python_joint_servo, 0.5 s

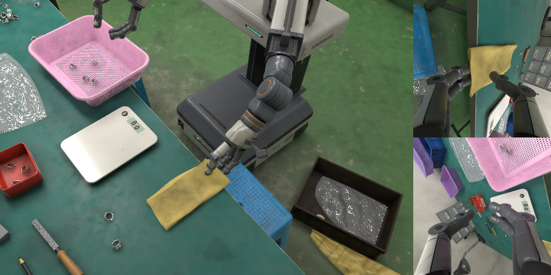R joints -34 112 121 -31 -78 -124, 639 75 1023, 71 -14 -69, -61 37 -70, 25, tips 0 -21 145, 12 20 146, -12 20 146. L joints 37 85 37 36 -49 128, 595 445 780, 74 0 -67, 67 0 74, 28, tips 0 22 146, 12 -23 146, -12 -24 146. Torso joints 477. Camera 906 789 1561, -37 -45 -81, -78 63 1
right.servo_j([-0.591, 1.962, 0.121, -0.548, -1.362, -2.164])
right.gripper.move(0.025)
right.move_thumb(0.000, -0.021, 0.145)
right.move_index(0.012, 0.020, 0.146)
right.move_middle(-0.012, 0.020, 0.146)
left.servo_j([0.647, 1.479, 0.037, 0.629, -0.860, 2.230])
left.gripper.move(0.028)
left.move_thumb(0.000, 0.022, 0.146)
left.move_index(0.012, -0.023, 0.146)
left.move_middle(-0.012, -0.024, 0.146)
torso.move(0.477)

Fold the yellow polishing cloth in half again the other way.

right.move_thumb(0.000, -0.022, 0.145)
right.move_index(0.012, 0.021, 0.147)
left.servo_j([0.654, 1.464, 0.033, 0.642, -0.853, 2.211])
left.gripper.move(0.012)
left.move_thumb(0.000, 0.012, 0.146)
left.move_index(0.012, -0.016, 0.146)
left.move_middle(-0.012, -0.016, 0.146)
